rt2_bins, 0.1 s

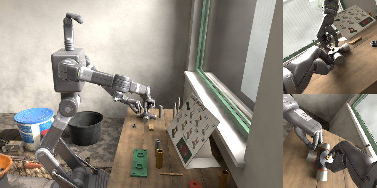R 509 2 62, 0 -1 -100, 49 87 -1, 13, tips 15 27 124, 15 66 125, 6 43 72, -10 40 66, -21 39 59. L 456 58 24, 43 -36 -83, -80 27 -53, 0, tips 14 -40 123, 23 -49 125, 6 -49 125, -10 -41 60, -21 -40 54. Base. Camera 296 -1535 739, 10 94 -33, 99 -10 3

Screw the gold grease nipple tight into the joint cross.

0 128 128 128 128 128 152 231 128 130 128 128 127 128 128 128 128 128 128 128 128 128 128 128 128 128 128 128 128 255 128 128 128 128 128 128 128 128 128 128 128 128 128 128 128 128 128 128
